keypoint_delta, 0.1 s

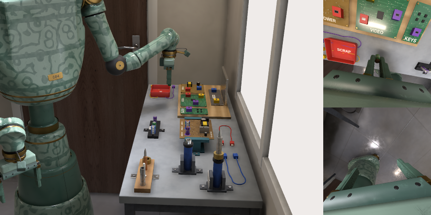R -449 703 1012, 0 100 0, -70 0 -71, 110. L 38 561 1713, 0 100 0, -6 0 -100, 15. Base. Camera 1501, 0 38 93, 100 0 0

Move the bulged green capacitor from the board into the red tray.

R500500500 L489500552501500516499500487 B500500500
